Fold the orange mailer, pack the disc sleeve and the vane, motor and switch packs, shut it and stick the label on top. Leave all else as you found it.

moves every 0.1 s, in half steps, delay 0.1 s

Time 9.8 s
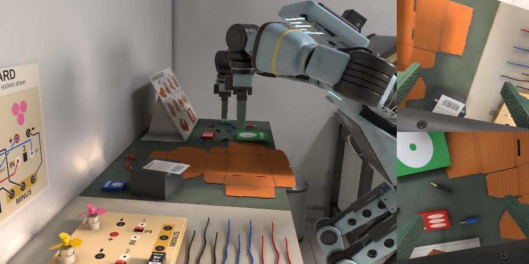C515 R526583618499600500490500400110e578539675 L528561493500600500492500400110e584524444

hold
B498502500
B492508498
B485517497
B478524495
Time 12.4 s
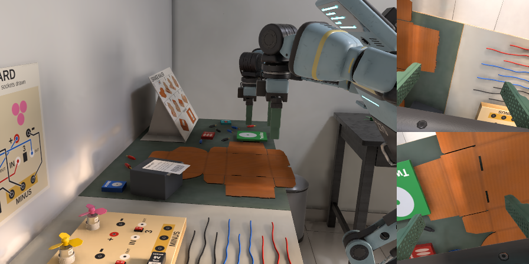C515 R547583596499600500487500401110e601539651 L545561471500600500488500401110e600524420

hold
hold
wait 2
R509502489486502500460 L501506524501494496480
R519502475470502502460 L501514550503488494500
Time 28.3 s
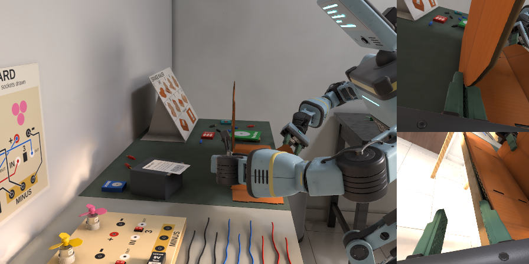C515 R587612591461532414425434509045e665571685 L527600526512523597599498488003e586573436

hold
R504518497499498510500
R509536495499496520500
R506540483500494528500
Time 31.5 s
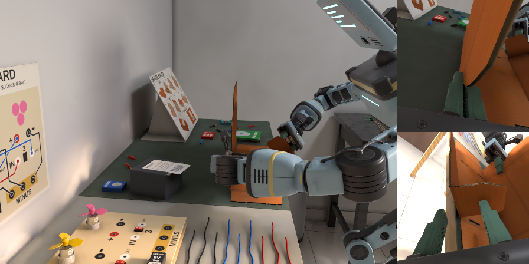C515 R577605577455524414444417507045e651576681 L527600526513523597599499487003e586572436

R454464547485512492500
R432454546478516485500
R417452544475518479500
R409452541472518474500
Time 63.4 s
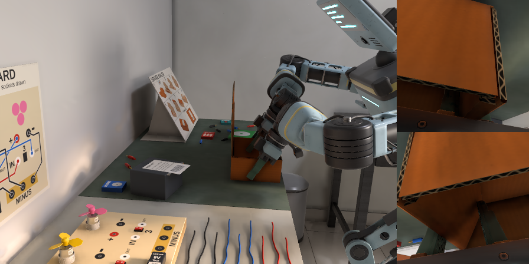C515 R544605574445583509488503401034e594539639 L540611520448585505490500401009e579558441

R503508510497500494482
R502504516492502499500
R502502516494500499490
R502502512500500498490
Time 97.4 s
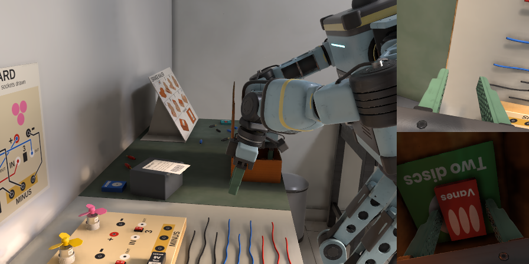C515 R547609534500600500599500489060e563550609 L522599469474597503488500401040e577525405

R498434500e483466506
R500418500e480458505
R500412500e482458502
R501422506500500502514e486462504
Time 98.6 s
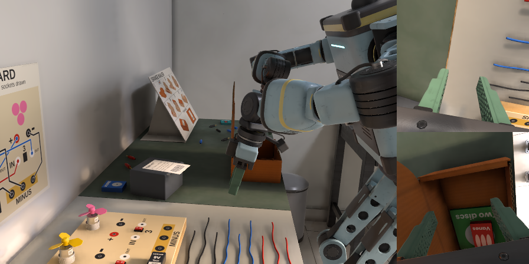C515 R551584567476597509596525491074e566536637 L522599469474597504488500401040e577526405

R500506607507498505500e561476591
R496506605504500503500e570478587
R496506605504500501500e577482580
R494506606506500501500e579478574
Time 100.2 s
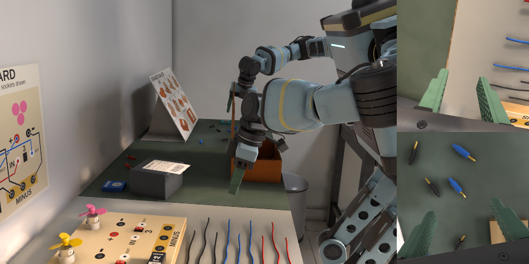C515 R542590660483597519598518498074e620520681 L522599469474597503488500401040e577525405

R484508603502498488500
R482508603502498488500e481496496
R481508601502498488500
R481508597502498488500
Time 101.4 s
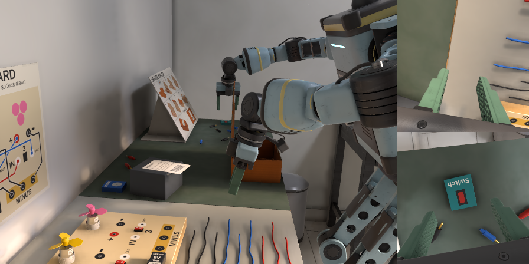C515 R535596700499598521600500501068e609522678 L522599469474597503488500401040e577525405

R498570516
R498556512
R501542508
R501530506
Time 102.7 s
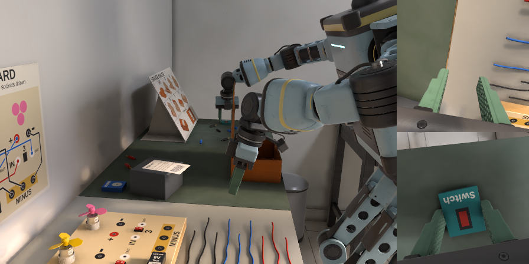C515 R534611703500598521600500501049e604529675 L522599469474597503488500401040e577526405

R500476500
R500458500
R500448500
R500462500
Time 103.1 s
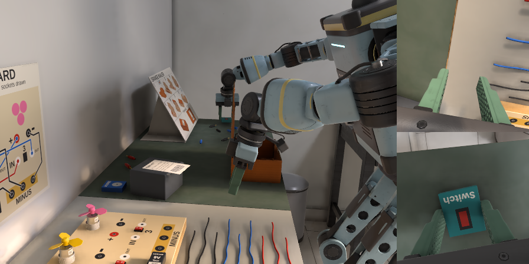C515 R534604703500598521600500501049e606525676 L522599469474597503488500401040e577525405

R500486500
R500500500
hold
R501498496
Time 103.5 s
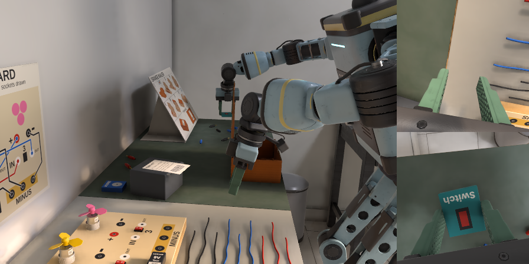C515 R534601703500598521600500501049e607524677 L522599469474597503488500401040e577525405

R507480477498500500500
R512460452494500501500
R518458427492502501500
R524466408492502501500
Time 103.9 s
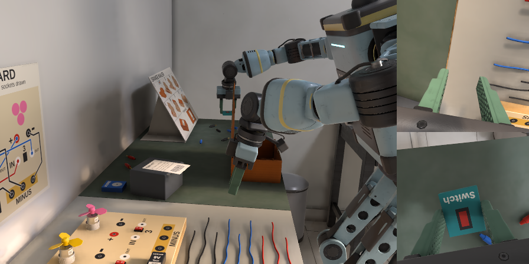C515 R536596696499598518600501501049e612521679 L522599469474597503488500401040e577525405

R525472398490502501500
R522476396490502501500
R522482394492502499500e513490504
R522484392492502499500e502490502
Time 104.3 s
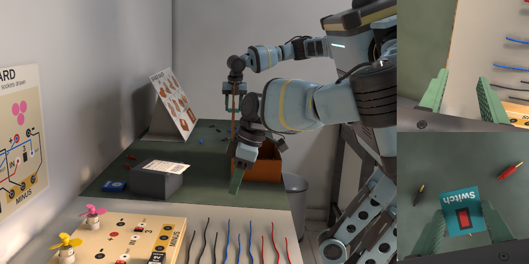C515 R541590677498599513600502500049e617520681 L522599469474597503488500401040e577525405

R520484392
R518486393494502501500
R516490391494502501500
R516490391496502499500
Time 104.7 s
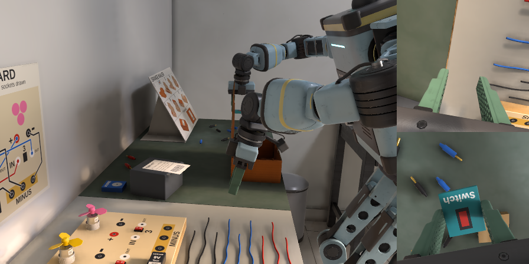C515 R546587651498600508600503498049e615519680 L522599469474597503488500401040e577525405

R516492391496502499500
R514492393e449502483
R512494391498502500500
R510494392500504500500
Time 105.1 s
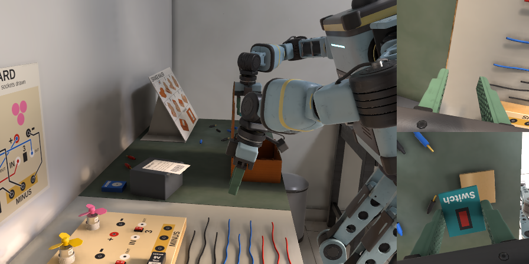C515 R550585628498600506600502497049e604521676 L522599469474597503488500401040e577526405

R508496394502504498500
R508496392502502498500
R506498392504502499500
R504500395504504499500e414510431
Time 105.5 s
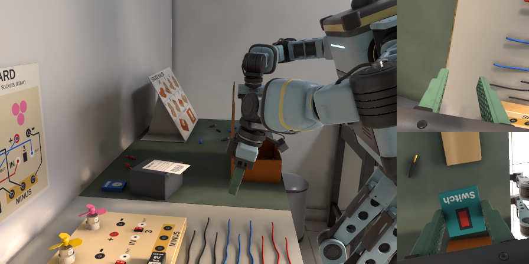C515 R551584607499600508600501495049e591523669 L522599469474597503488500401040e577526405

R500502397506504497500
R498504397508502497500
R498510397508502499500
R495512400510504499500
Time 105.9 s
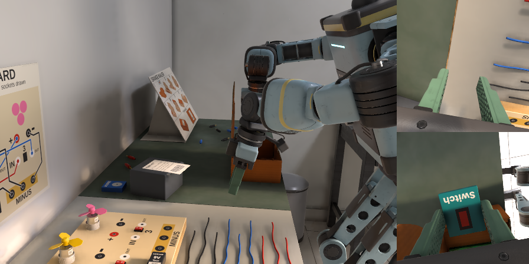C515 R552585582501599513600500492049e569527646 L522599469474597503488500401040e577526405

R493520414510504499500
R493526434508502499500e465514420
R497520462506502499500e481506452
hold
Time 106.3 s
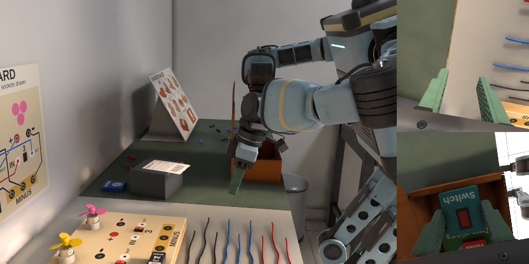C515 R551589566502598520599500490049e562530631 L522599469474597503488500401040e577526405

hold
hold
R500532502
R500564502
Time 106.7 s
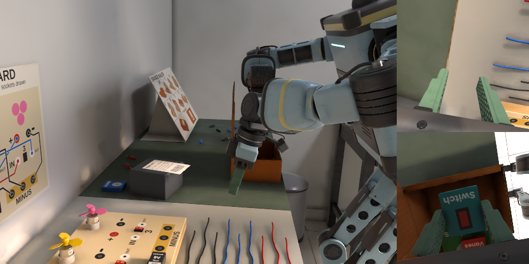C515 R551590564502598521599500489049e561532629 L522599469474597503488500401040e577525405

R500576502
R500568500
R502554500
R500538500
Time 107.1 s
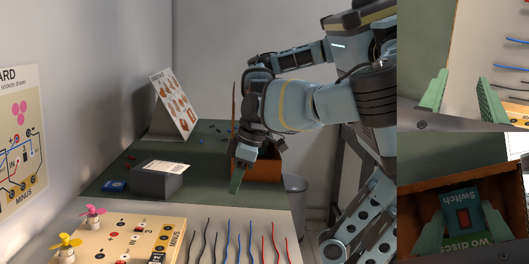C515 R551605565502598521599500489049e563539628 L522599469474597503488500401040e577525405

R498526500
R500514500500498500511
R500506500
hold
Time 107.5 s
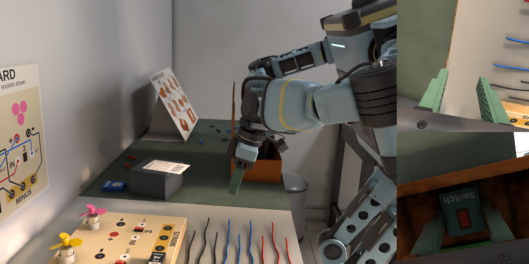C515 R551610565502598521599500490060e564541627 L522599469474597503488500401040e577525405

R500500500
hold
hold
R500480500 L497488480500494500534
R500458500 L496476456500486498500
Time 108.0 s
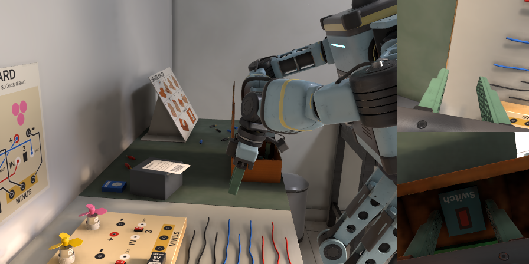C515 R551610565502598521600500490060e564541627 L522599469474597503488500401040e577525405

R500434500e489462508 L495472432500482498500
R500418500e487454508 L493478414500478498500
R500412500e489454506 L491478402500476498500
R502424500e493460505 L491478400500476498500
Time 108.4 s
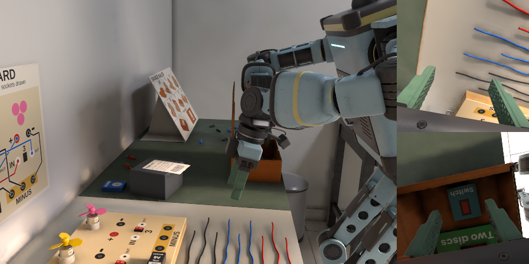C515 R551592565502598521600500490060e561532629 L521592450476597499505500400074e588520399

R500454500 L491480400500478498500
L493480400500478498500
L493480400500476498500
L493476400500476500500
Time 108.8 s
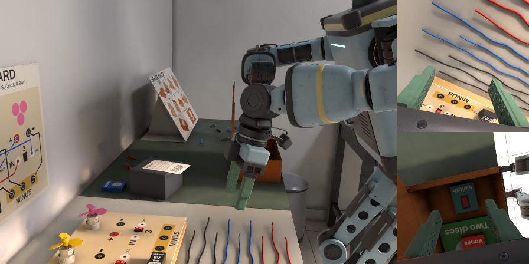C515 R551587565502598521600500490060e561529629 L520588429477597495522500403074e597516395

R500500500 L493476402500476500500
L494478410500478498500
L496480424502482498500
L496482442502486500500
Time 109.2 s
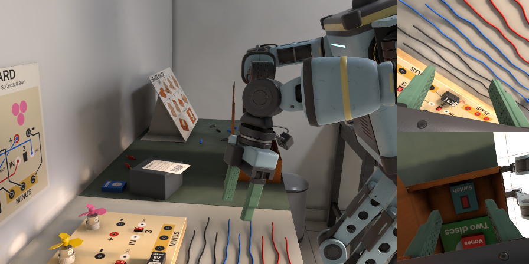C515 R551587565502598521600500490060e561529629 L519583409480598492538501407074e602514394

L498488468500492500500
hold
hold
L500502500
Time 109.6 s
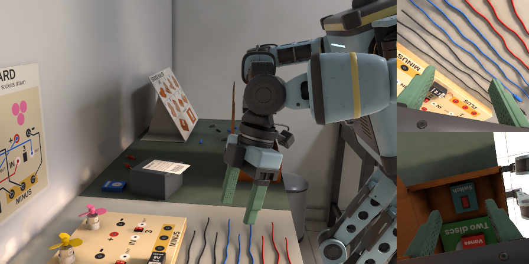C515 R551587565502598521600500490060e561529629 L519581405480598492541501409074e603514393

hold
B500500494
L500500500 B500500483
B500500470
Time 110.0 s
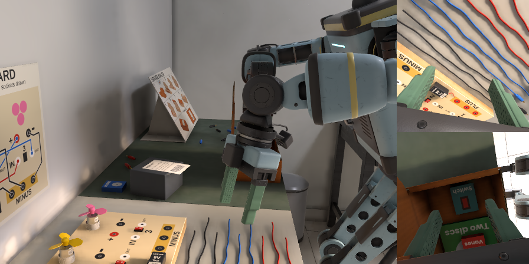C515 R551587566502598521599500489060e561529630 L517582406480598492540501408074e602514394

B500500459
B500500449
B500500441
B500500433
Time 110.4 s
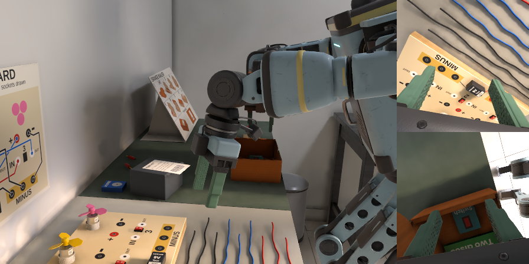C515 R556587577505598520597500476060e573529638 L501582424479598495527501404074e586514399

B500500428
B499500424
B499500422
B500500422
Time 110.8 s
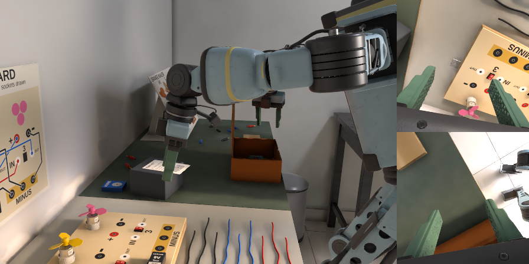C515 R569587597510598518588500452060e603529653 L478582462478598500503501400074e551514419

B500500425
B500500430
B500500436
B500500444
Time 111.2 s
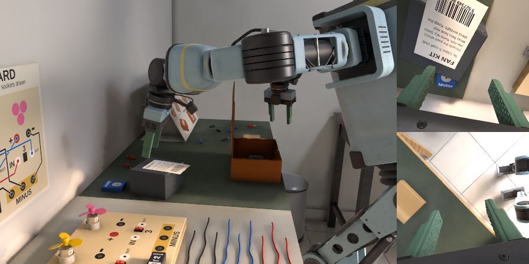C515 R582587610513598516577500437060e623529658 L467582495479598504484500401074e533514436

B500500453
B500500464
B500500475
B500500488
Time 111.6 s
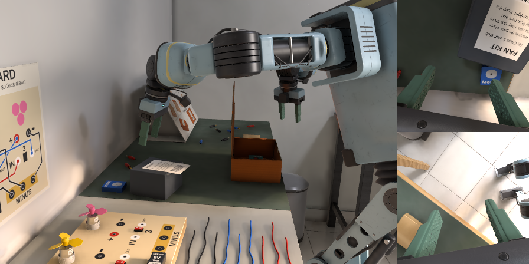C515 R593587618515598514568500427060e644529659 L463582520479598507470500405074e518514455

hold
hold
B500500500 E502501
E517503
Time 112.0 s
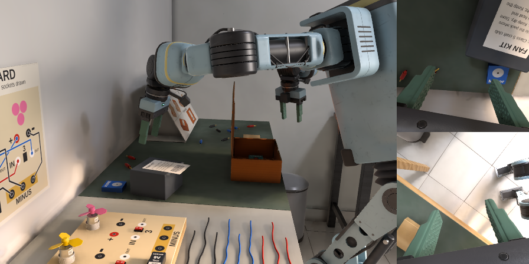C515 R593587618515598514567500426060e644529659 L463582520479598507470501405074e518514456

E545506
E578509
E609513
E633515
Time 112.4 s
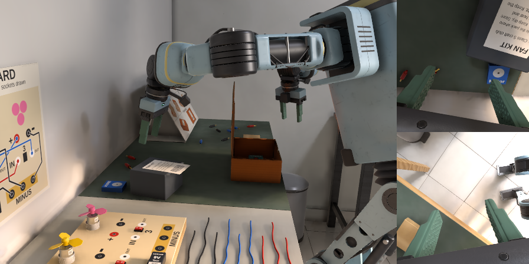C515 R594587618515598514567500426060e644529659 L463582521479598507470501405074e518514456

E646517
E648517
E637516
E616514
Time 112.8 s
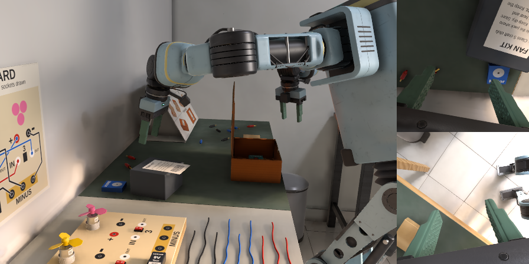C515 R594587618515598514567500426060e644529659 L463582521479598507470501405074e518514456

E585510
hold
hold
hold
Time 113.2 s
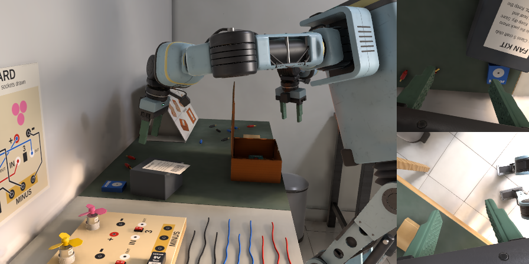C515 R594587618515598514567500426060e644529659 L463582521479598507470501405074e518514456

hold
hold
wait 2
L486500487497494501500
L470504471495488503500
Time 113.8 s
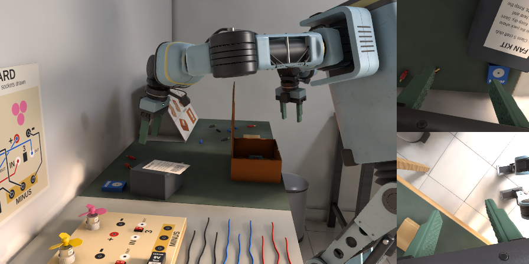C515 R594587618515598514567500426060e644529659 L463582521479598507469501405074e518514456

L454520455495484503500
L442536447496482501500
L435544444498480499500
L435546448502482501500
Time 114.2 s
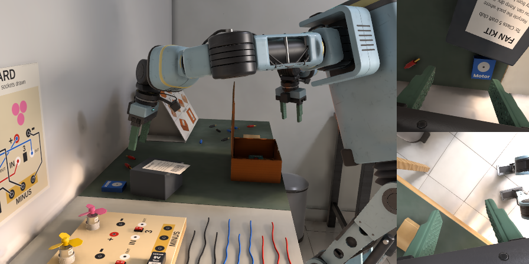C515 R594587618515598514567500426060e644529659 L454585512478598501480497402074e517515457

L442542459504488499500
L457536473505492497500
L475522485
hold
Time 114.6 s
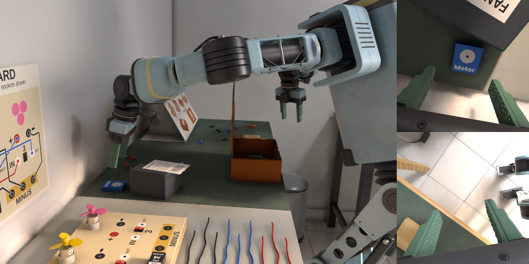C515 R594587618515598514567500426060e644529659 L441595502480598502491500400074e514518462

hold
hold
hold
L502532501500498500494
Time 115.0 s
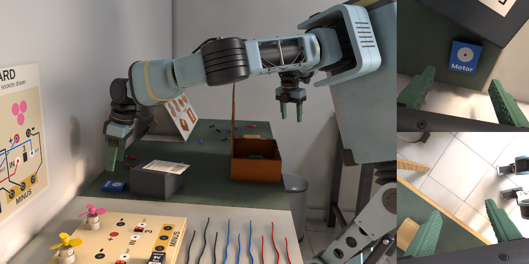C515 R594587618515598514567500426060e644529659 L441596502479598502491500400074e514518462

L503564499500498500489
L498570499
L492556499
L493542502
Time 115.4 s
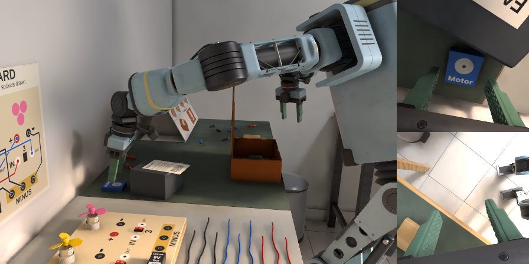C515 R594587618515598514567500426060e644529659 L440607502479598501491500400063e512523467

L494530500
L496516499
hold
hold
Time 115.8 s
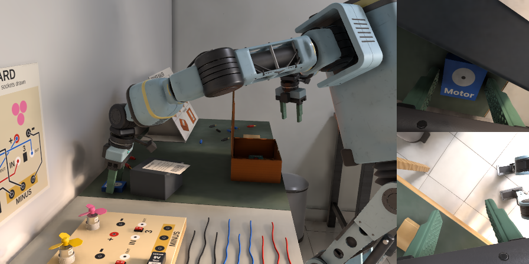C515 R594587618515598514567500426060e644529659 L439613502479598501491500400063e512525469

L499498502500500500484
hold
L500500500
hold
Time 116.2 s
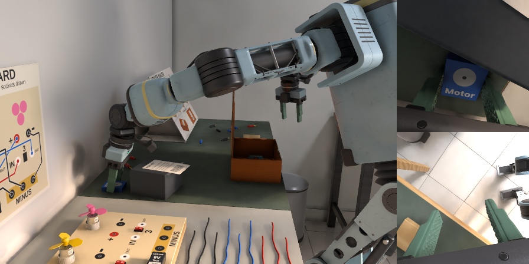C515 R594587618515598514567500426060e644529659 L439613502479598501491500400049e511525469

L500498500
L500488500
L500476500
L500456500
L502446501
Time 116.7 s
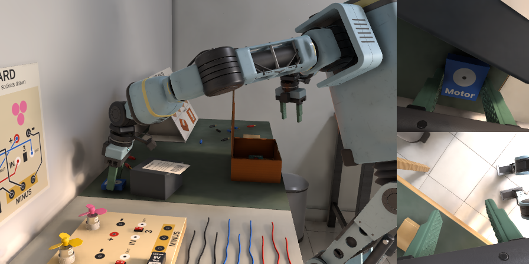C515 R593587618515598514567500426060e644529659 L439610502479598501491500400049e512524468

L501462498
L500488500
hold
hold
